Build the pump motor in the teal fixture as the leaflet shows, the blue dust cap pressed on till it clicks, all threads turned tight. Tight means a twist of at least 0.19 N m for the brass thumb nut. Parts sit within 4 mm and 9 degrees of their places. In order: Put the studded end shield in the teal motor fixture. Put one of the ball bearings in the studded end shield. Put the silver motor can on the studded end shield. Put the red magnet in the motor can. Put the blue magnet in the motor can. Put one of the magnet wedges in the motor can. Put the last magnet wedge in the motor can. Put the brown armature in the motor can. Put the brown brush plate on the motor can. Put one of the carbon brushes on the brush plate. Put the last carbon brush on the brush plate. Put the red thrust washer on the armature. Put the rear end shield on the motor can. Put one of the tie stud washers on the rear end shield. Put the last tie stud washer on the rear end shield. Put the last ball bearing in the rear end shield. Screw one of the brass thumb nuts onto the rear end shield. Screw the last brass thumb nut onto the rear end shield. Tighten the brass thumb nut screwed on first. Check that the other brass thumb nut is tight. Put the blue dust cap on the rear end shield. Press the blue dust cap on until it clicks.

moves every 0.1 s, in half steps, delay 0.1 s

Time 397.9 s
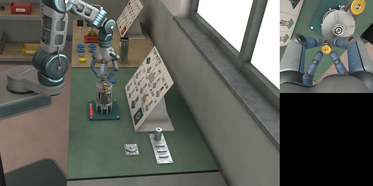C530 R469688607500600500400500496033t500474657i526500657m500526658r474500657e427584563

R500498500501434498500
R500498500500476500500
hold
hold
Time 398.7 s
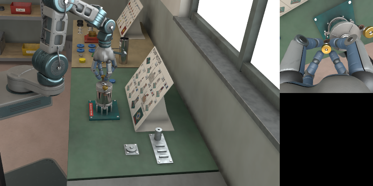C530 R469687607500600500414500449027t500477657i523500657m500523658r477500657e426584562

R500500500500548500500t500505500i496500500m500495500r505500500e501504496
R500500500500588500500t500502500m500499500r501500500
R498500499500608500500i499500499m500497498r502500499
R500502500500612500500t500508496i489500495m500486493r513500494
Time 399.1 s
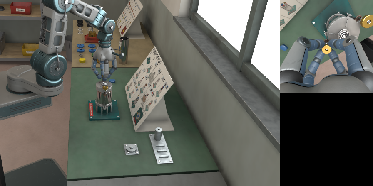C530 R469687607500600500402500481020t500481658i520500657m500520658r480500658e427585562

R500502500500612500500t500516491i479500488m500476486r524500486
R500500500500612500500t500520488i472500483m500470481r529500481
R500500500500612500500t500519489m500471482r528500482
R500498500500612500500i474500484
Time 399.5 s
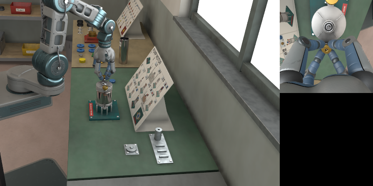C530 R469688607500600500420500560017t500482657i519500656m500518657r482500657e426584562

R500498500500612500500
R500498500499612502500e504502498
R500498500500612500500
R500498500500612500500
